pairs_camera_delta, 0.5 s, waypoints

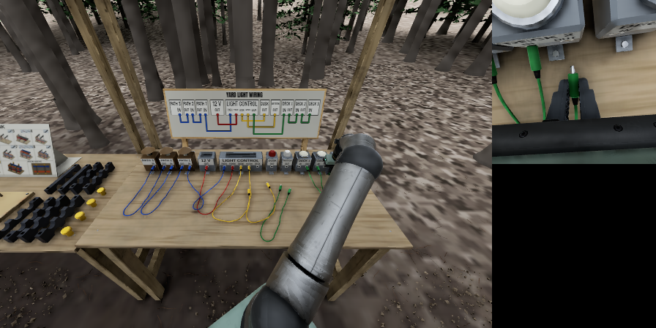R 439 43 925, 1 59 80, 100 3 -4, 11. Head -33 39. Camera 665, 0 -78 -63

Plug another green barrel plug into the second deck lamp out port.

position x=-1 y=-8 z=+15 rotation rx=+0.5 ry=-1.9 rz=-1.6 grip=-11 | head pan=-0.1 tilt=+0.0
